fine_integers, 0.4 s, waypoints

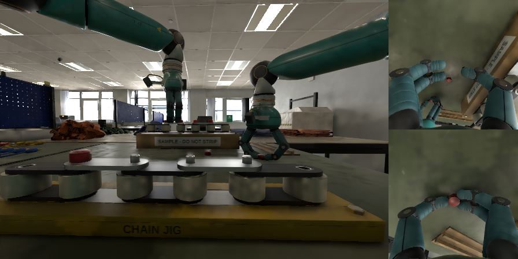R 575 -178 0, 0 0 -100, 71 71 0, 13, tips 0 -16 130, 12 14 131, -12 14 131. L 602 80 103, 0 1 -100, 96 27 1, 26, tips 0 22 130, 12 -21 131, -12 -20 131. Base. Camera 184 2 102, 100 3 -5, 3 -100 0
57522,-17828,-31,11978,28998,26,1336,0,-1619,12983,1151,1405,13093,-1151,1448,13105,60221,7979,10328,-19012,-24995,-125,2562,0,2205,12967,1151,-2084,13100,-1152,-2050,13065,0,0,0

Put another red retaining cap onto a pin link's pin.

57469,-17785,543,11984,29000,16,0,0,-1066,12535,1152,954,12796,-1152,906,12809,60234,7978,10332,-19012,-24996,-127,2619,0,2210,12958,1152,-2094,13092,-1152,-2083,13055,-5,0,0
